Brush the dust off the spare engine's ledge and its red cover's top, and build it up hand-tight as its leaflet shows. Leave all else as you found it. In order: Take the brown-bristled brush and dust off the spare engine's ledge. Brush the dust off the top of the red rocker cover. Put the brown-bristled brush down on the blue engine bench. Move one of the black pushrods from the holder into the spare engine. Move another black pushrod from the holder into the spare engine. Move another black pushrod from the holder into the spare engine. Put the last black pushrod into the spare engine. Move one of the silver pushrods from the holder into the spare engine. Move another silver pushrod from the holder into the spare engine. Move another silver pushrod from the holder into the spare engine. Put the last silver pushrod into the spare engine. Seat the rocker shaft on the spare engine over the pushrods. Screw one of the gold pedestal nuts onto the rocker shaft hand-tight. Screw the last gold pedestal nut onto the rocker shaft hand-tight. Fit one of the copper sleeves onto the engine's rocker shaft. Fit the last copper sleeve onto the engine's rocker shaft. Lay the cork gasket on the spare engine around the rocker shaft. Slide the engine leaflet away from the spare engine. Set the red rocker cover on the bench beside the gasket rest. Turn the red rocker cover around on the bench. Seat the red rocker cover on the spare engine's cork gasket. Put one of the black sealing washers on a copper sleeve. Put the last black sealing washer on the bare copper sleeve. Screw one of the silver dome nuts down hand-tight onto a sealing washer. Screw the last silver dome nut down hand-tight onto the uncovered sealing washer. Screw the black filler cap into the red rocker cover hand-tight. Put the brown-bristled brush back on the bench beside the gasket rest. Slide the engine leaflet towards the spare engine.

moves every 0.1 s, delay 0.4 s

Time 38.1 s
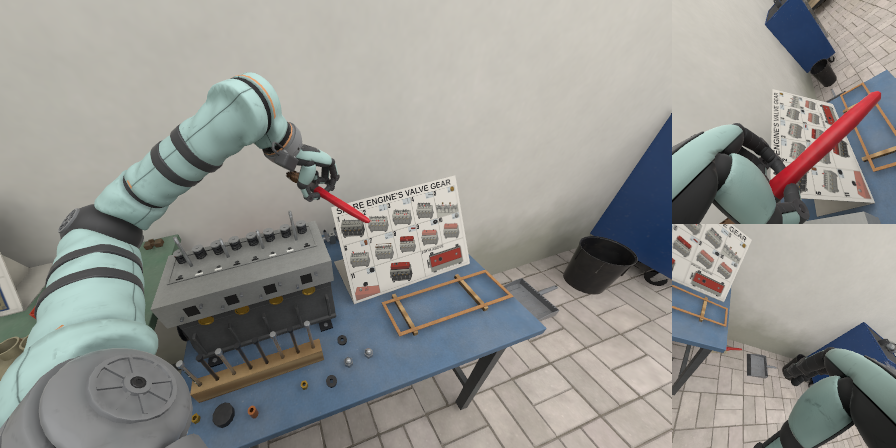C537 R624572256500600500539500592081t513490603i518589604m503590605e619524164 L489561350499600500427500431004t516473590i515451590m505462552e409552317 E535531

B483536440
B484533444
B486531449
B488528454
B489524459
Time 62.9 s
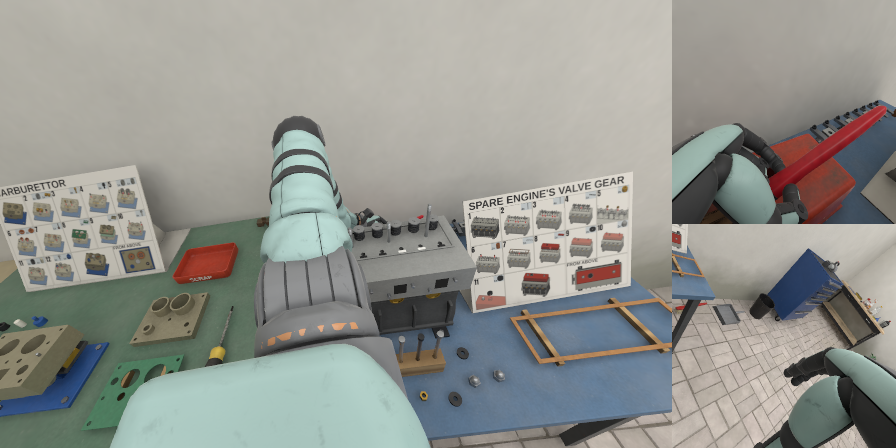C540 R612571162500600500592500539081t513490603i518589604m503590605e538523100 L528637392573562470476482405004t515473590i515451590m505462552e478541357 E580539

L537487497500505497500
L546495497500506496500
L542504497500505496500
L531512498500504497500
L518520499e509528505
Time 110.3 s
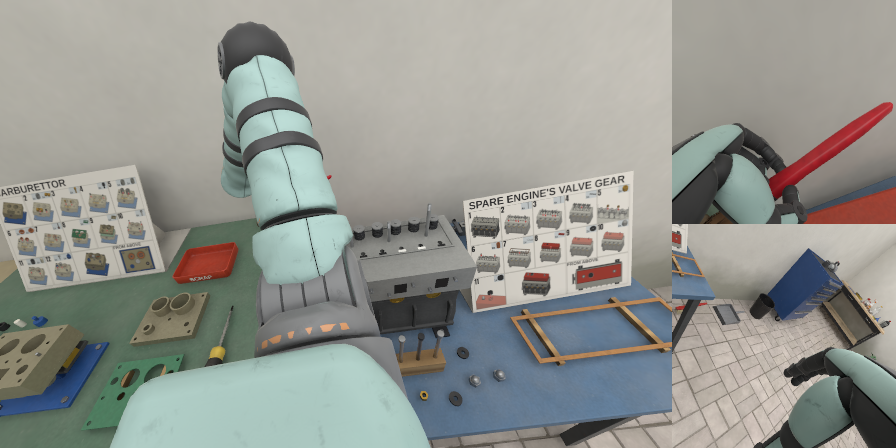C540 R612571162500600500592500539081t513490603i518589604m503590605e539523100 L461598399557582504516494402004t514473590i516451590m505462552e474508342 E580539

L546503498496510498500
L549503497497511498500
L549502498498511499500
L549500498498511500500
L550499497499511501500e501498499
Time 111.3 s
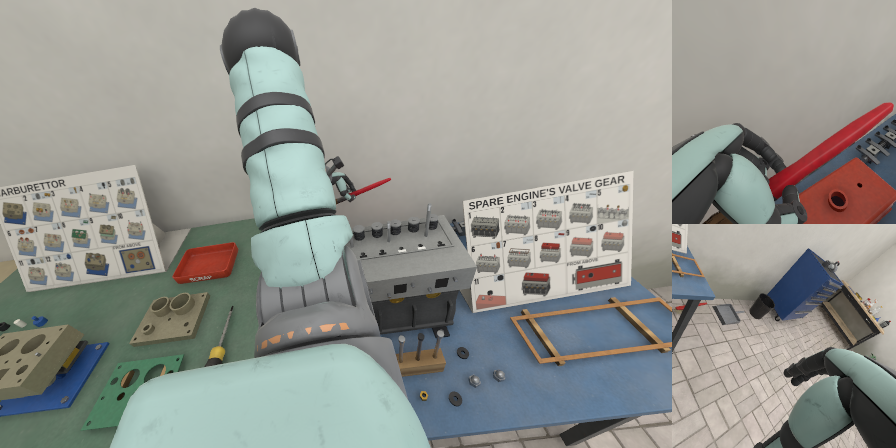C540 R612571162500600500592500539081t513490603i518589604m503590605e538523100 L504602397555581480485486402004t514473590i516451590m505462552e476505340 E580539

L548487491506510503500
L547485489507509503500
L545484488509508503500e490508505
L539484487508508502500e479517509
L534484487507507502500e484518510
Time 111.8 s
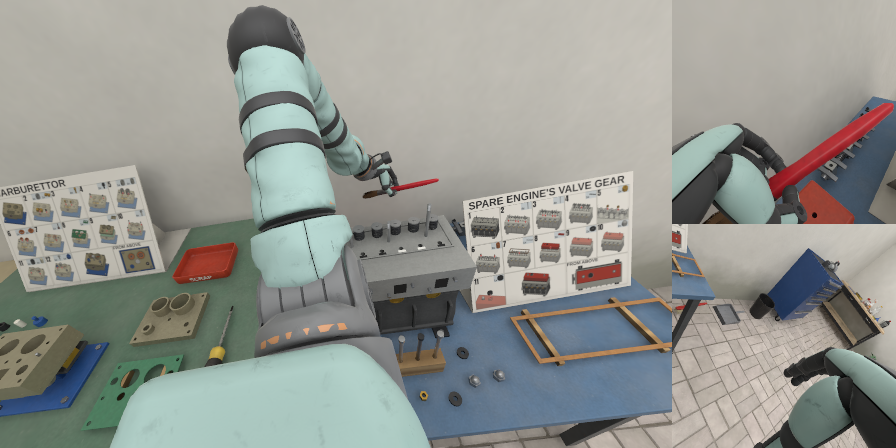C540 R612571162500600500592500539081t513490603i518589604m503590605e538523100 L532598393546586477467493406004t514473590i516451590m505462552e478505340 E580539

L532482488509506503500t503481489i503516489e496513508
L535478483510507504500
L538475477511508506500
L535472472512509508500
L529471468512510509500
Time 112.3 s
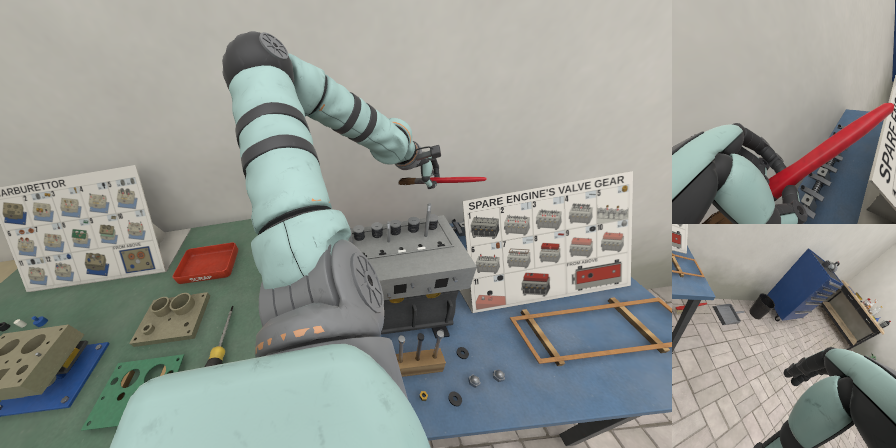C540 R612571162500600500592500539081t513490603i518589604m503590605e538523100 L555591387538591484453505412004t514473590i516451590m505462552e473511344 E580539

L521471465511512512500
L513473466510512513500
L507479471508510511500
L503485480506507509500
L500492490503504505500
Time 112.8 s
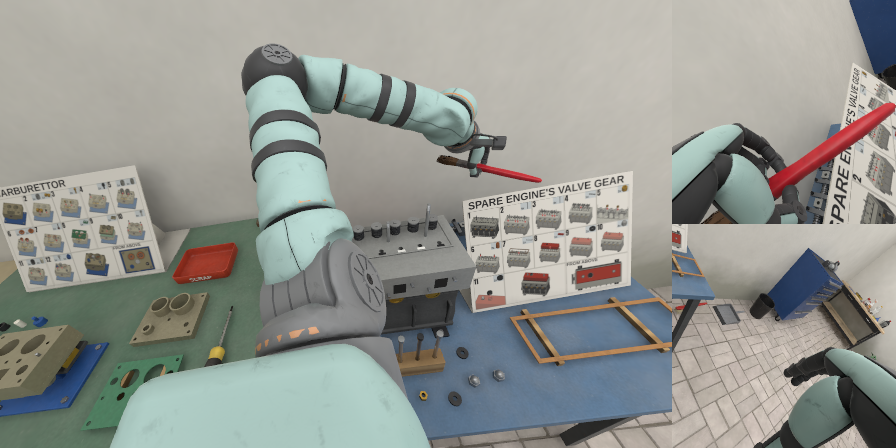C539 R612571162500600500592500539081t513490603i518589604m503590605e538523100 L573577373522598500437514424004t514473590i516451590m505462552e476515347 E580539

hold
hold
hold
hold
R499497499 L499497500
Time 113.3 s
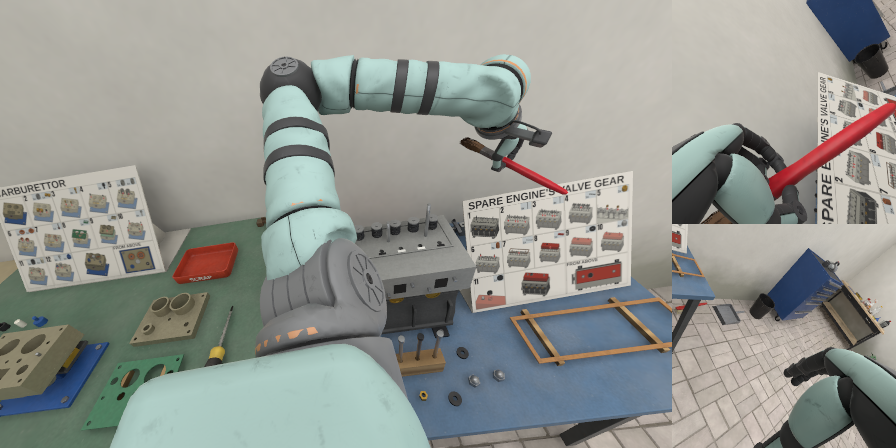C539 R612571162500600500592500539081t513490603i518589604m503590605e538523100 L575569362507599509425511435004t514473590i516451590m505462552e480519350 E580539

R498490499e500496499 L498490500e500495501
R498482500500500499500e500490499 L497482499e499489502
R498477500e501485499 L497477499e499489504
R498478499e502487499 L498477500e501494507
R499482499e503489499 L499482500e502499509
R501491500500500501500e504495499 L501491500t504481489i503516490e503504508
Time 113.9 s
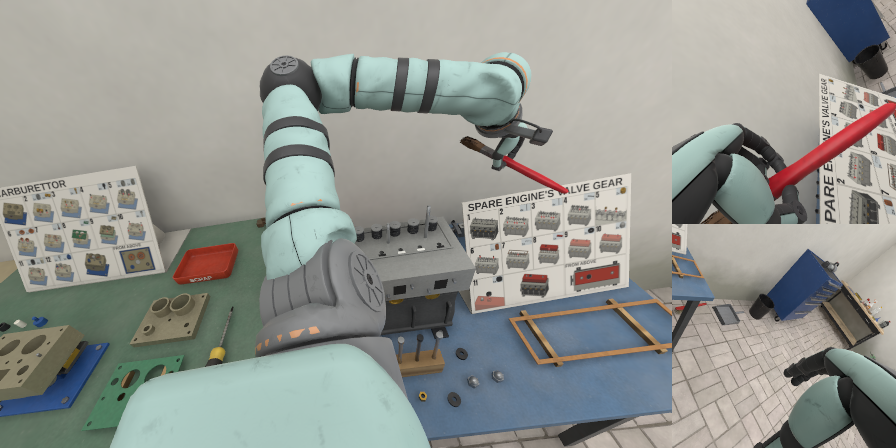C539 R613570162500600500592500539081t513490603i518589604m503590605e538525100 L576568362507599509425511435004t514473590i516451590m505462552e481520350 E580539

Re504502500 L501498500e503506504
Le501504501
hold
hold
hold
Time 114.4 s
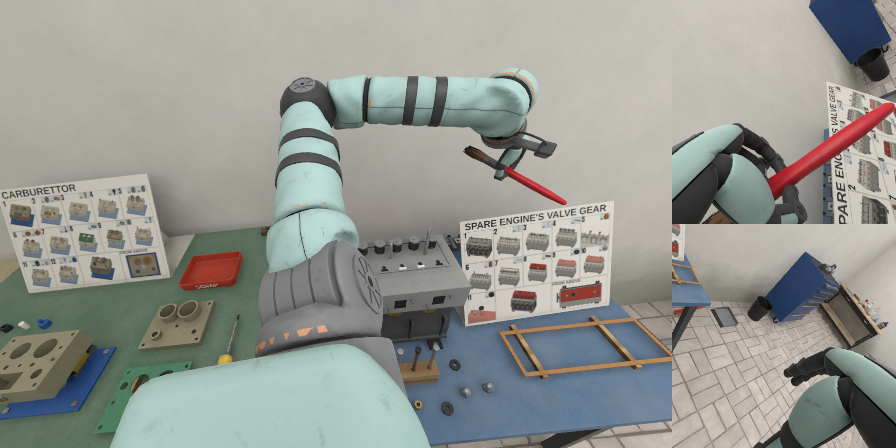C539 R618572163500600500592500539081t513490603i518589604m503590605e545529101 L582570363507599509425511435004t515473590i516451590m505462552e487527354 E580539

B500500501
B500498506
B501495513
B501492521
B502489528
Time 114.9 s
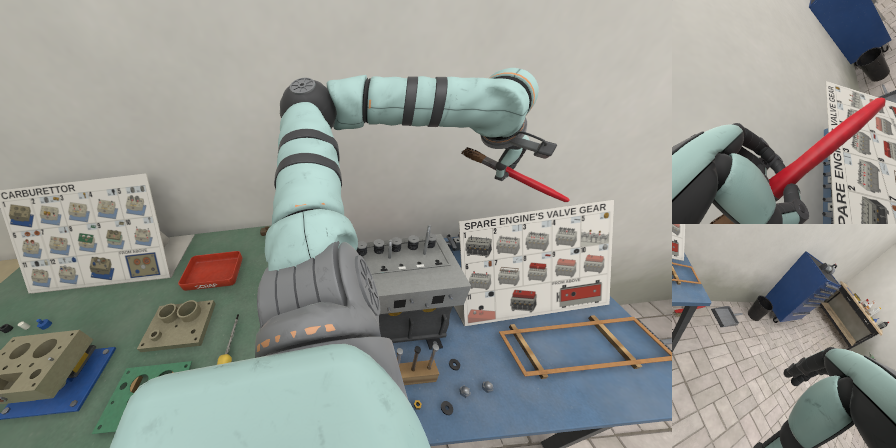C539 R618572163500600500592500539081t513490603i518589604m503590605e545529100 L582570363507599509425511435004t516473590i515451590m505462552e487527355 E580539

B503487534
B503485541
B503482548
B503480553
B504478558
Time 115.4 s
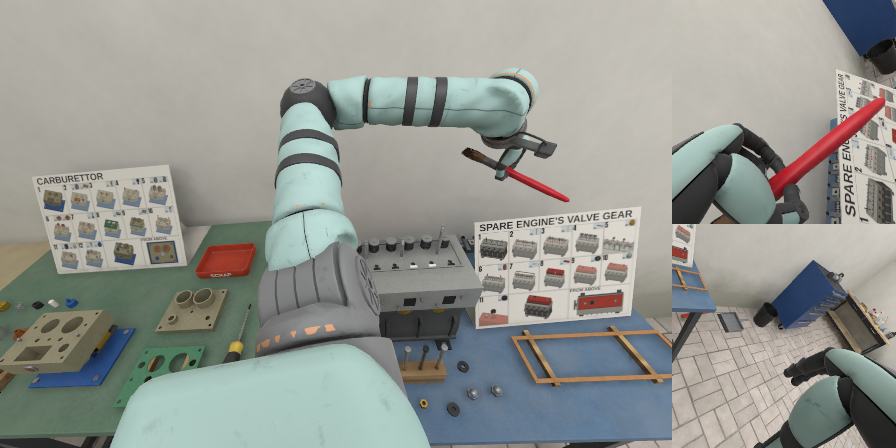C539 R618571163500600500592500539081t513490603i518589604m503590605e543529100 L582570363507599509425511435004t516473590i515451590m505462552e488527355 E580539

B505476563
B505475568
B506473572
B506472575
B506471578
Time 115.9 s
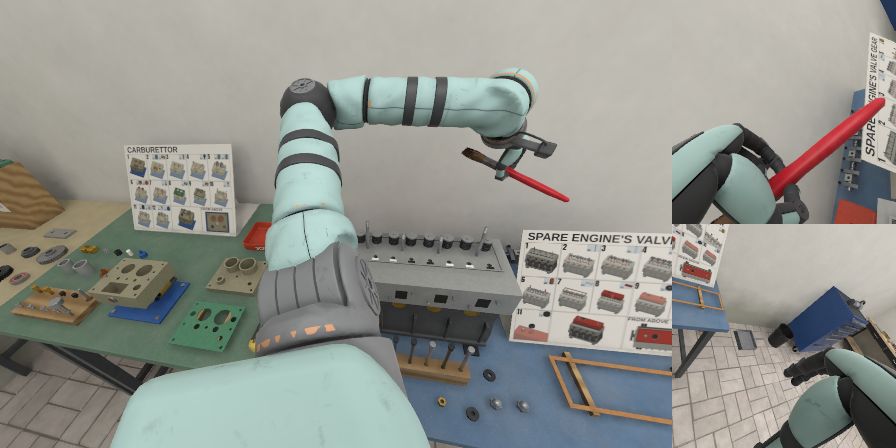C539 R618571163500600500592500539081t513490603i518589604m503590605e542529100 L582570363507599509425511435004t516473590i515451590m505462552e490527356 E580539

B507470580
B507470580
B507470581
B507470581
B506470581
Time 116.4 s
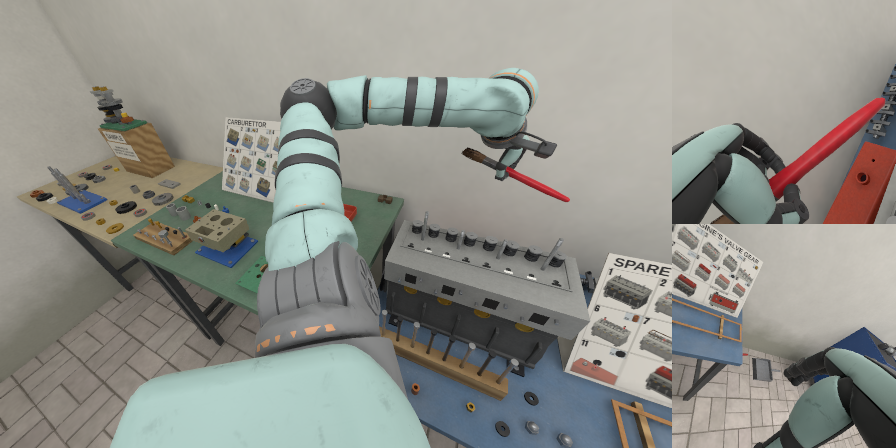C539 R618572163500600500592500539081t513490603i518589604m503590605e541529100 L582570363507599509425511435004t516473590i515451590m505462552e490527356 E580539

B506470579
B506471577
B506473574
B506474571
B505475567
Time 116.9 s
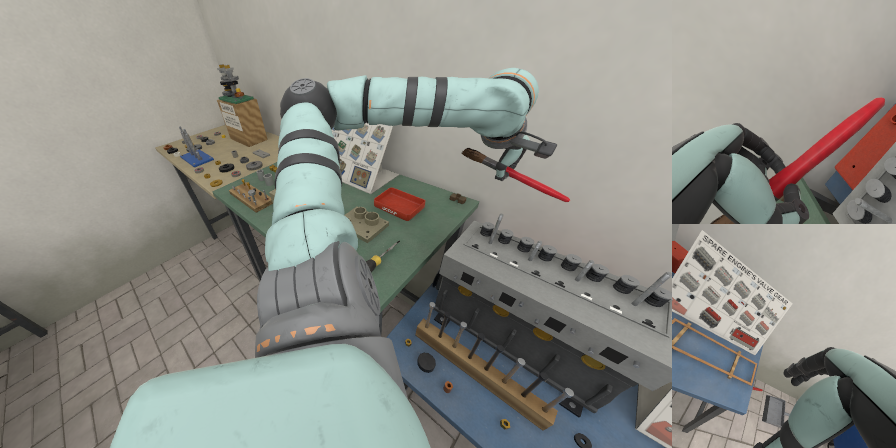C539 R618572163500600500592500539081t513490603i518589604m503590605e541529101 L582570363507599509425511435004t516473590i515451590m505462552e490527356 E580539

B505476563
B504478557
B504481551
B503483546
B503485540
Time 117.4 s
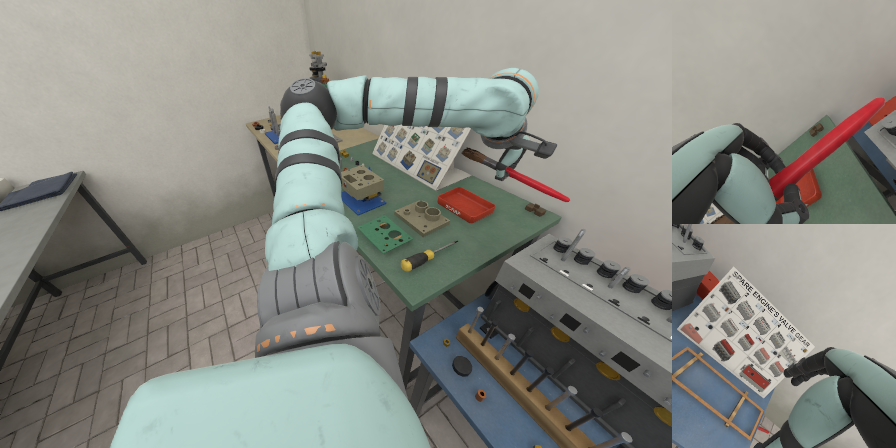C539 R618572163500600500592500539081t513490603i518589604m503590605e541529101 L582570363507599509425511435004t516473590i515451590m505462552e489527356 E580539

B502488533
B502490526
B501493519
B501496511
hold
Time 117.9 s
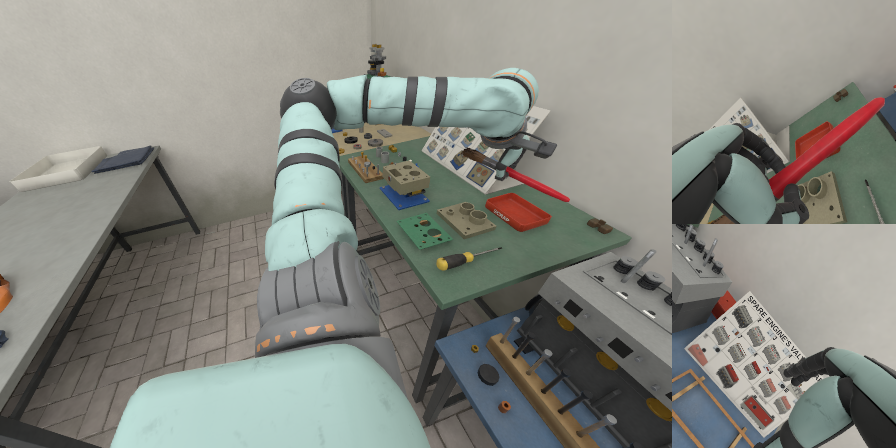C539 R618572163500600500592500539081t513490603i518589604m503590605e543529101 L582570363507599509425511435004t516473590i515451590m505462552e488527355 E580539

Lt501481488
hold
hold
hold
R499499499
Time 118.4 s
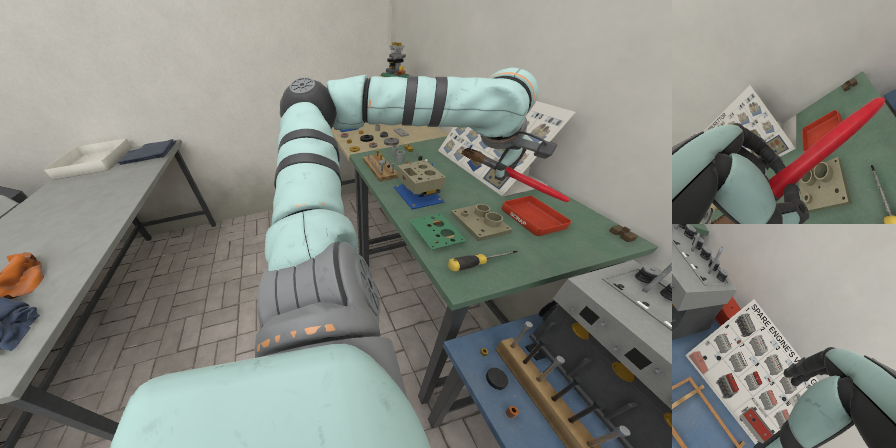C539 R618572163500600500592500539081t513490603i518589604m503590605e545529101 L582570363507599509425511435004t516473590i515451590m505462552e487527355 E580539

hold
hold
E498500
E484503
E457509
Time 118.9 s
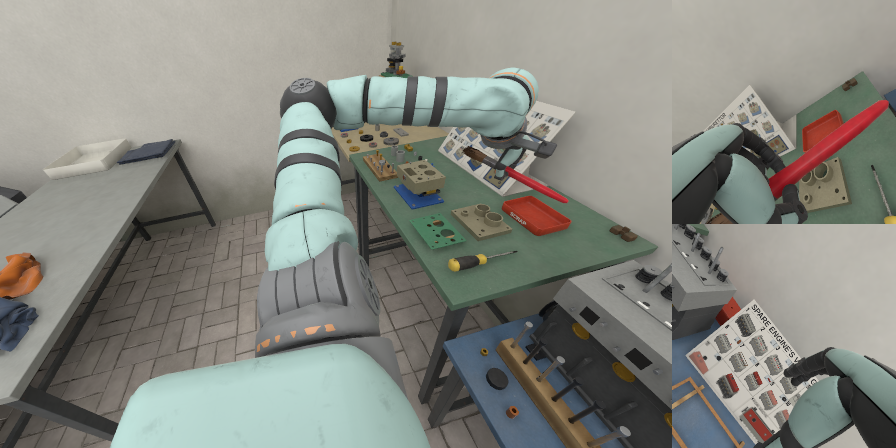C539 R618572163500600500592500539081t513490603i518589604m503590605e545529101 L582570363507599509425511435004t515473590i515451590m505462552e487527355 E580539

E424517
E393524
E372529
E363531
E367530
E384526
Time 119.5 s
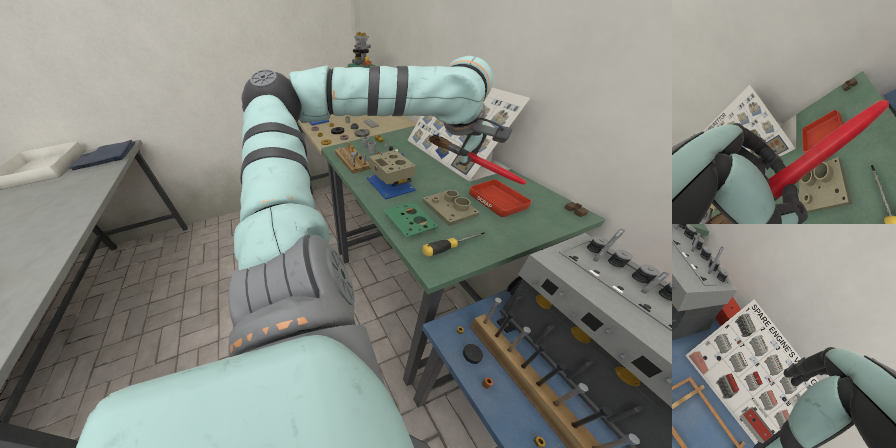C542 R626570182500600500585500553081t513490603i518589604m503590605e564528109 L559569374505599510436511424004t515473590i515451590m505462552e467526351 E571540

E413520
E449512
hold
hold
hold
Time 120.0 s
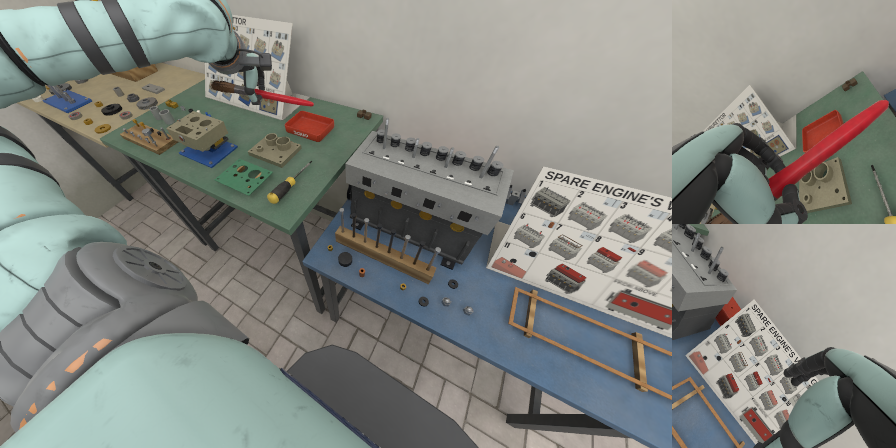C554 R624566277500600500531500595081t513490603i518589604m503590605e624523180 L448564379498599511501511401004t515473590i515451590m505462552e393521301 E530550

hold
hold
hold
L509501494499504498500
L519505488497509496500
L527508483496514494500
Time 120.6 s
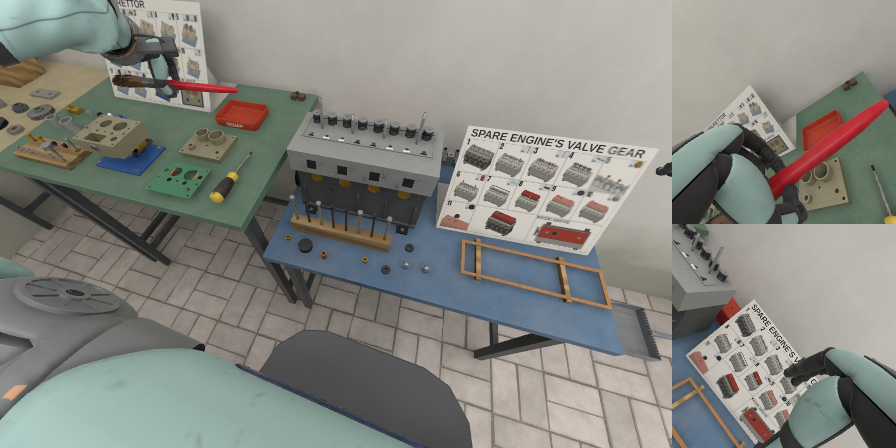C557 R613564298500600500513500599081t513490603i518589604m503590605e630522204 L422563368496599510518511402004t515473590i515451590m505462552e382520282 E520552

L534510480495517492500
L537511478495518491500
L537511478495518491500
L535510478495518492500
L533510479495517492500
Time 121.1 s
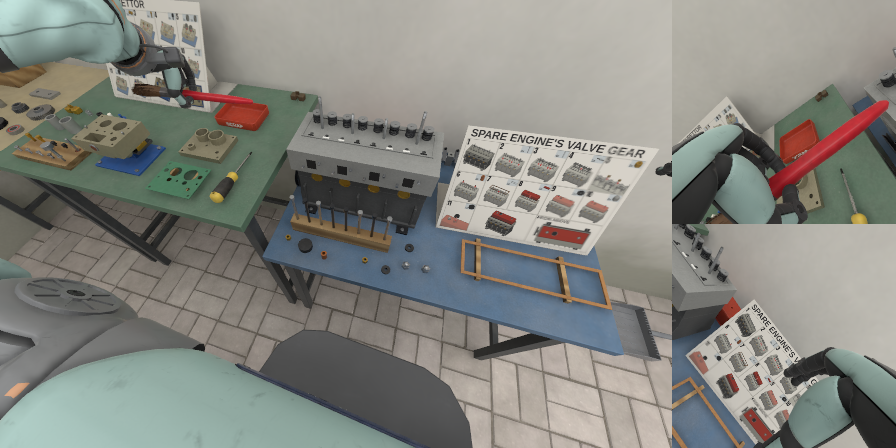C557 R613564298500600500513500599081t513490603i518589604m503590605e630522204 L432566363504600506503506400004t515473590i515451590m505462552e382517280 E520552

L526508483496513493500
L517505488497508495500
L509502493499504498500
hold
hold
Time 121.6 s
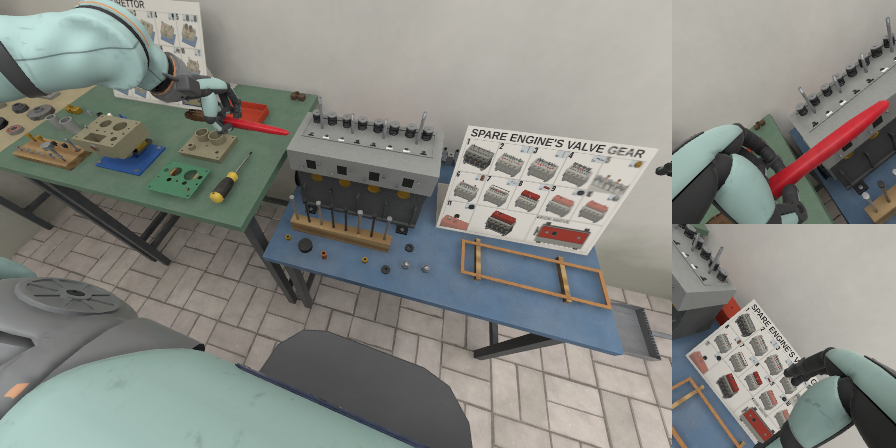C557 R613564298500600500513500599081t513490603i518589604m503590605e630522204 L452573351518598493471498404004t515473590i515451590m505462552e381522282 E520552

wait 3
L499499498
hold
L499499499
hold
hold
